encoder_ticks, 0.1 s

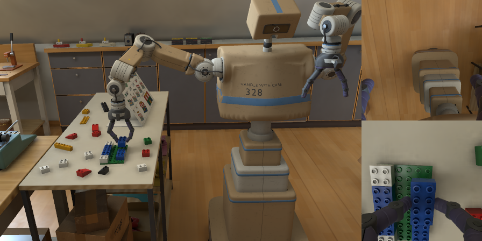R joints 6 115 -26 88 -67 25 -5, 235 -650 56, 0 0 -100, -5 100 0, 25, tips 0 -20 146, 0 21 146. L joints 155 -1 -129 77 -73 67 -114, 388 129 292, 0 0 -100, 0 -100 0, 126, tips 0 75 146, 0 -74 147. Torso joints 373. Base. Camera 1535 -359 666, -93 -2 -38, -1 100 -3
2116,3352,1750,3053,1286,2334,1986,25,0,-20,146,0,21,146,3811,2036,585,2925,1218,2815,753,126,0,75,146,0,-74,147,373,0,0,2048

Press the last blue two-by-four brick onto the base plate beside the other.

2114,3352,1753,3052,1287,2334,1986,10,0,2,135,0,-13,129,3811,2035,584,2925,1218,2815,753,126,0,75,146,0,-74,147,373,0,0,2048
